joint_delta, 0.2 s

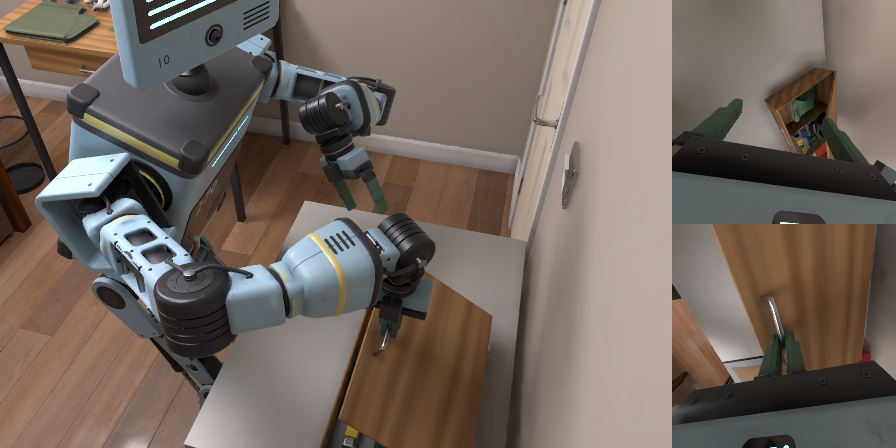R joints 131 40 -107 91 107 -87 -42, 529 -238 242, -7 0 -100, 100 0 -7, 8. L joints 90 26 -62 135 53 -106 146, 412 52 244, 49 -22 -84, 68 -50 53, 110. Torso joints 438. Base. Camera 642 -878 1096, -22 69 -69, 96 29 -2

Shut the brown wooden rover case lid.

R499529496564458541536498 L500500500499500501499500 B500500500
